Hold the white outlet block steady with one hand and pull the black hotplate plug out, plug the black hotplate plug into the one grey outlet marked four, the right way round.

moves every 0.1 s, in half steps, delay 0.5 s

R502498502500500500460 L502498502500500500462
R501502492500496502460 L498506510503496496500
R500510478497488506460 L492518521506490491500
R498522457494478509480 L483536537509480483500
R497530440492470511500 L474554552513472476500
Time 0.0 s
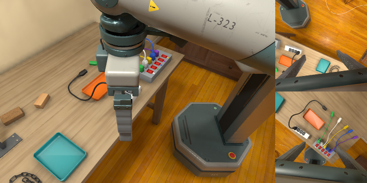C547 R495583434500600500500500600128e538528507 L498582313500600500500500400128e577529284

R495536430491466513500 L468564561515468472500
R496538424491464513500 L467568565518466471500
R496538424491464515500e480526464 L467568565518466471500e420542556
R498540422491462515500e482528464 L469566565518464471500e422544556
R496540424491462515500e482530466 L469568565517464473500e426552555
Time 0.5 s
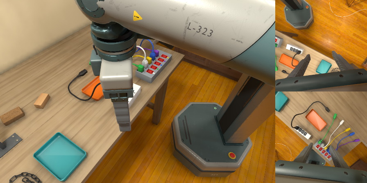C547 R495585429497600498492501600069e537529506 L496586316506600504507504400090e574530286

R496544426491462515500e480536466 L471568566517464473500e429560552
R495546428491462515500e480540468 L473572566517466473500e433568550
R495546428489462514500e481542470 L476572565520466471500e438578549
R497550430489462514500 L479572565520466471500e443592542
R496552434489464514500 L482572564518464471500e448600539
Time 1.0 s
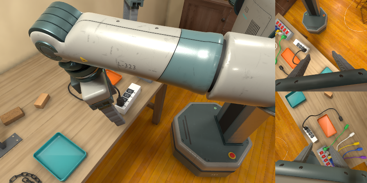C547 R493594413489599491466505594069e533534499 L489601329525595520533511406090e557537296

R495556438491464515500 L486574563518464471500e457598535
R495560440491462515500 L488576563518464471500e463600534
R494564446491462515500 L494578562518464471500e473598525
R495568450489462514500 L499578561518464471500e481604517
R496568458489464514500 L503576558517466473500e492600509
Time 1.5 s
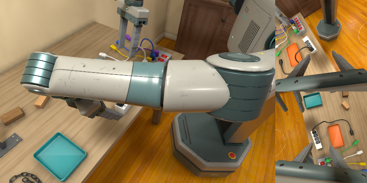C547 R492604398484597481441506581069e530541492 L483616343536584540558513420090e544551305

R496566467491466513500 L506570552517468475500e497600504
R496556477494472511500 L510560543514474478500e504588501
R499544484494478509500 L510546532511478484500e505576497
R500528492495486507500 L510530520508486489500
hold
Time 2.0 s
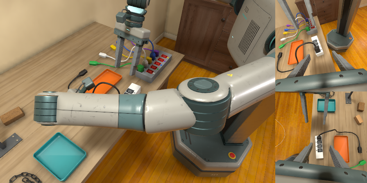C547 R490618385481593470421504561069e526552488 L480633355540569560579507439090e538570310

hold
hold
hold
L502498502
hold
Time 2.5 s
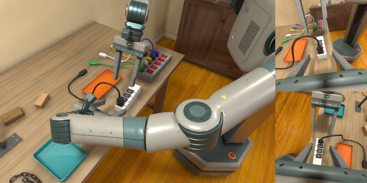C547 R490629381481591463411500546069e525562488 L481644362538558572588500453090e540587308

hold
R504496503
hold
hold
hold
R500504500500500500484 L513514519500500500482
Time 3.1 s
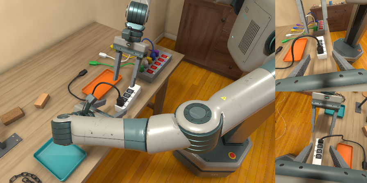C547 R490629381480590462411500546069e525562489 L481644363538557573589500454090e540588308

R499510496 L522532537
R496520491 L530550548
R496526487 L529554550
R494530487 L528558546500498500500e506544501
R494530487500500500500 L523556541498498500490e505548507
R492530488 L517540528e500536508
R494530487 L509520516500500500460
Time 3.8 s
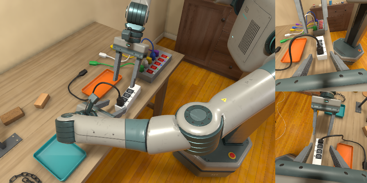C547 R489630380481591462411500546069e524563489 L483648366538557573589500454072e541589307

R494530489 L505504505500500500460
R496526489 L504500503500500500490
R497522493 L504500503500500500490
R499516494 L504500503500500500490
hold
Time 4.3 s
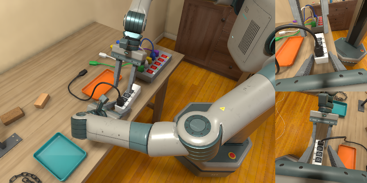C547 R488636377481591462411500546053e524567485 L488659374538558572589500454050e543597306

hold
hold
hold
R498508498 L502502502
R495518495 L502504502
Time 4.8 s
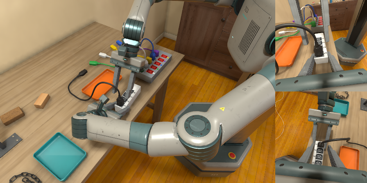C547 R487642375481591463411500546053e524571482 L488659374538558572589499454050e543597306

R494528491 L502506502
R494530491
R494530489 L504508503
R496528491 L504510503
R497520493
R498510498
hold
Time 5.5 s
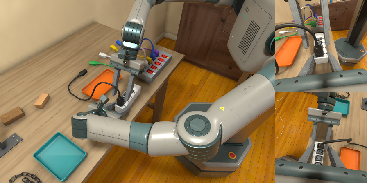C547 R486644374481591462411500546053e524573480 L488659374538558572589499454050e543597307

R500500500500500500491
hold
hold
R502498502
R502498502500502502460
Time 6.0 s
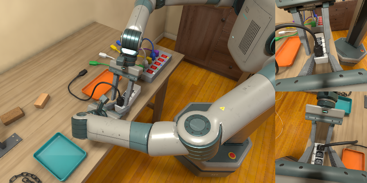C547 R485650372481591462411500546053e524577478 L488659374538557572589500454050e543597307

R502498502500502502460
R500498502500500502490
R500498502500500500490
R500498502500500500490
hold
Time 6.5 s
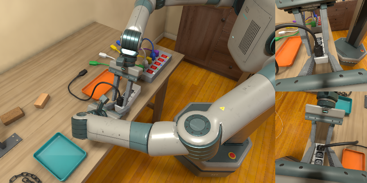C547 R485650372481591463411500546044e524577477 L488659374538557573589500454050e543598307

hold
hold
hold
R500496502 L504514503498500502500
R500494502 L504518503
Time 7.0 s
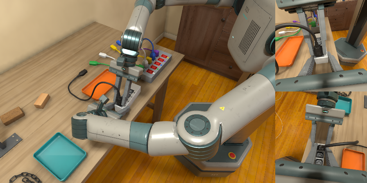C547 R485650372480591463411500546029e524577477 L488659374538557573589500454050e542598307

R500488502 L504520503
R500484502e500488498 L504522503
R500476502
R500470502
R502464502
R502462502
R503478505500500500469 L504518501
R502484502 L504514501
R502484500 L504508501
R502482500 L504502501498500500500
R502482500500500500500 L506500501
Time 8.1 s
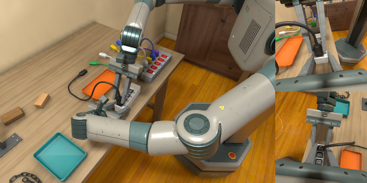C547 R484645372480590462411499546030e524574477 L487659374538557573589500454050e542598307

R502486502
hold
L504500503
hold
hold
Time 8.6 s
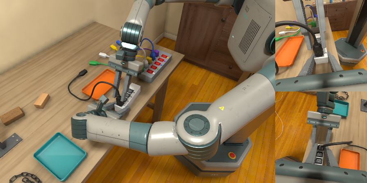C547 R484642372480591463411500546029e524572478 L487659374538557573589500454050e542598307

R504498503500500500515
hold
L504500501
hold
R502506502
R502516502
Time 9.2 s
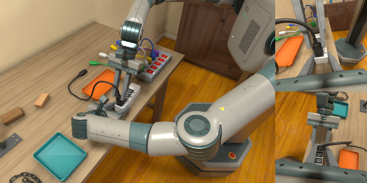C547 R484641372480591463411500546033e524571478 L488659374538557573589500454050e543597307

R502524502
R504524503
R504520503
hold
hold
